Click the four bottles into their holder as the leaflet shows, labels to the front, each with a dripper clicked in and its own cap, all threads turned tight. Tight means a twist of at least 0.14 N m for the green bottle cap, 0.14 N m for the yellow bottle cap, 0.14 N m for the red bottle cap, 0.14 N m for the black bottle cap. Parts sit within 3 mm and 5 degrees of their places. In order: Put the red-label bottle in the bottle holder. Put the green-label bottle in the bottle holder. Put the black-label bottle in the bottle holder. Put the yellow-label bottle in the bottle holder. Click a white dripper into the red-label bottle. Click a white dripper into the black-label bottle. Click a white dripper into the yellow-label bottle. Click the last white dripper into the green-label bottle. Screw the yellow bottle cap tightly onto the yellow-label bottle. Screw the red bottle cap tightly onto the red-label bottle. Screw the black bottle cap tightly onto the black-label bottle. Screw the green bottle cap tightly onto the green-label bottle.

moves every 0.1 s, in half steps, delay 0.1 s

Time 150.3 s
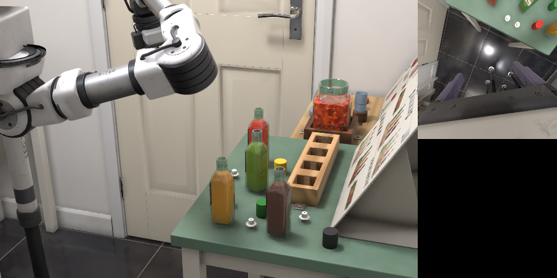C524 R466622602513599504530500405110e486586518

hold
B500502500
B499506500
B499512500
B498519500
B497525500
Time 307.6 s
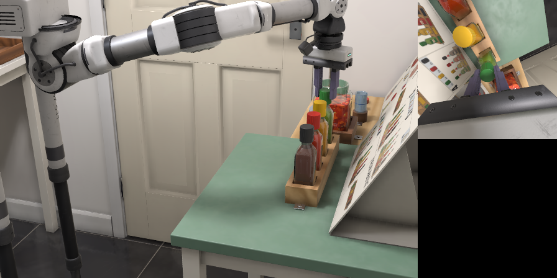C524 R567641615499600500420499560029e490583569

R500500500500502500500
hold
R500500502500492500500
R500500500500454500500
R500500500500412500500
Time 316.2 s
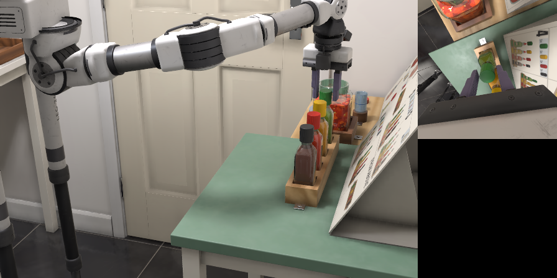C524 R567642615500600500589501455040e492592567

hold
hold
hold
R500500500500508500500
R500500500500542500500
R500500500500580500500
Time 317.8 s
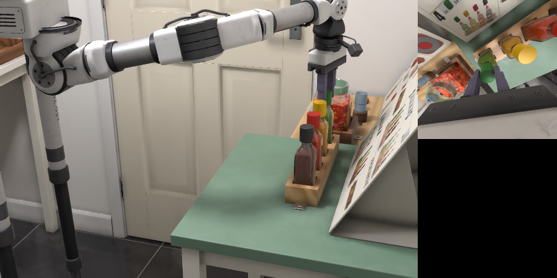C524 R567642615500600500431500428030e491588567

R500500502502604500500
R500500502502604500500
R500500502502600500500
R502498502500594500500
R502498500500582500500
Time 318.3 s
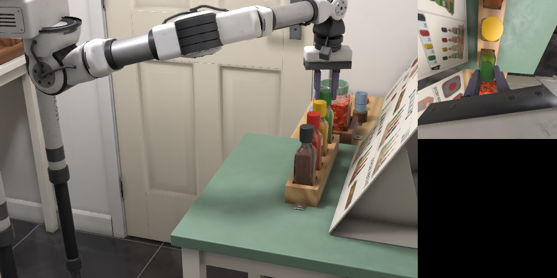C524 R567643615499600501400499510029e491586568

R500498500500568500500
R500498498500542500500
hold
hold
hold
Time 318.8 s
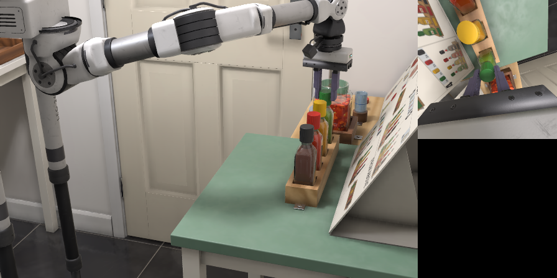C524 R567643615500600501412499547030e490584569

hold
R500498498500502500500
hold
R498496498
hold
R498496498500502500500
hold
R500498498500502500520
hold
R498500498
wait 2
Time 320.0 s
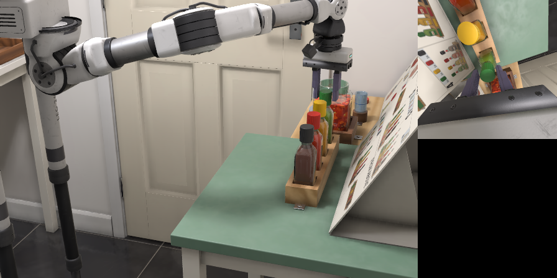C524 R567642615500600501412499547045e490584568

hold
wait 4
R502502502
hold
hold
hold
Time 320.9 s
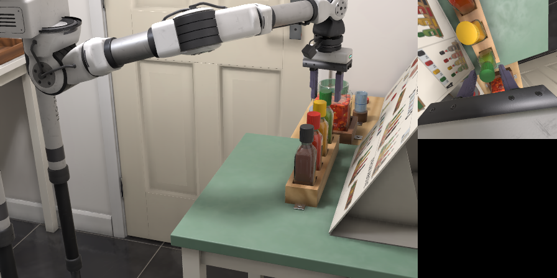C524 R567643615500600501412499548050e490584568

R498482500
R494464499
R482446499
R466438499
R439438501
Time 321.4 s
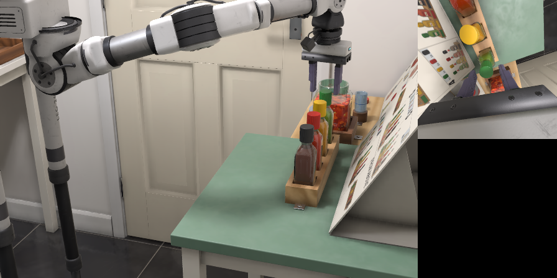C524 R565637615500600501412499548050e489581568

R419444502500500500525
R405450502e459470439
R404454504e464486442
R418464504
R436472506
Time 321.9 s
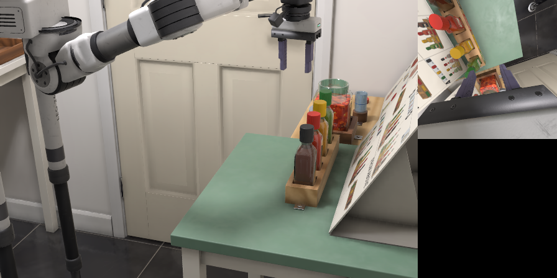C524 R545622616501600500412500548061e479572555

R458482508
R479490507
hold
R498500500
hold
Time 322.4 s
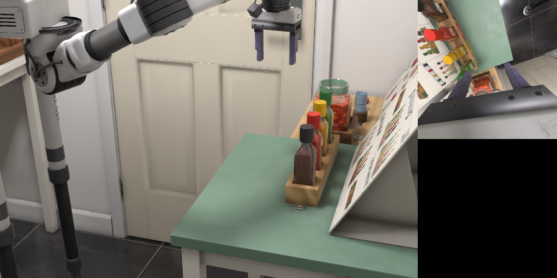C524 R536618617500600500412500548075e475568551

hold
hold
hold
hold
hold
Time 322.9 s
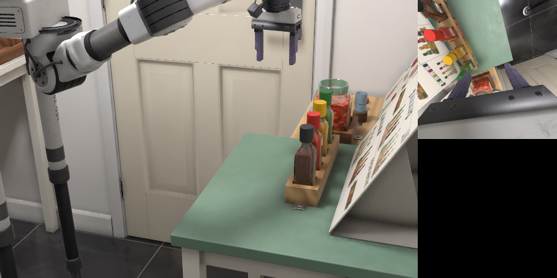C524 R535618617500600501412500548075e475568551

hold
hold
hold
hold
hold
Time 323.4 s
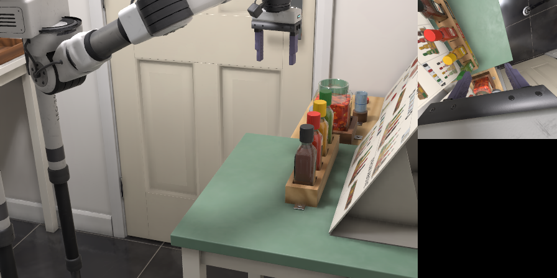C524 R535618617500600501412500548075e475568551

done
